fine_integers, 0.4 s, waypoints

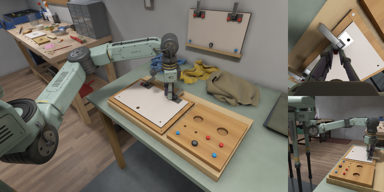R 737 -211 77, 0 1 -100, -87 -48 -1, 19. Base. Camera 147 -447 571, 66 43 -62, 47 -87 -10
73651,-21087,7747,-26985,15906,3,1934,0,0,0

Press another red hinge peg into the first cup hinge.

73677,-21082,8131,-26997,15902,17,2237,1,7,3
